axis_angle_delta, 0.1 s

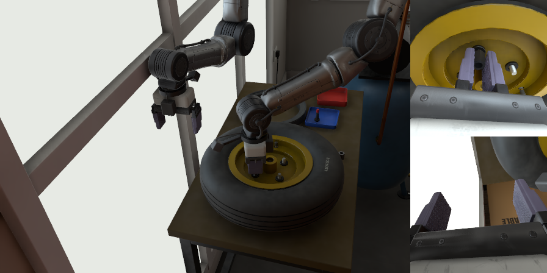R 420 -315 252, 0 0 -100, 0 100 0, 94. L 390 -119 116, 0 0 -100, -95 -31 0, 16. Camera 1198 94 837, -74 -32 -59, -33 94 -10

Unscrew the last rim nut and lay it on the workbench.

right position: 0.0 0.0 0.0
left position: -0.1 0.0 -0.1; rotation: -0.16 0.08 0.98 0.1; gripper: 0.0
